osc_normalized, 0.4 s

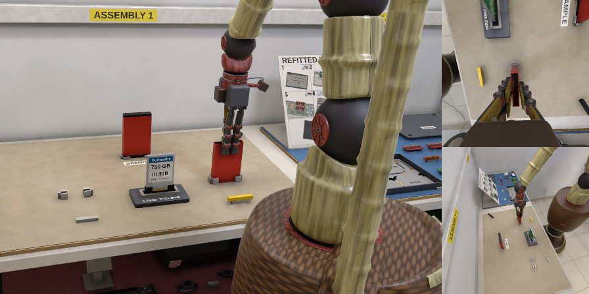R 382 -389 120, 0 0 -100, 68 -73 0, 16. Base. Camera -62 896 705, 31 -86 -40, -92 -37 8

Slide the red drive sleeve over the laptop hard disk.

[0.003, -0.006, 0.040, 0.000, 0.000, 0.000, 0.85, 0.000, 0.000, 0.000]
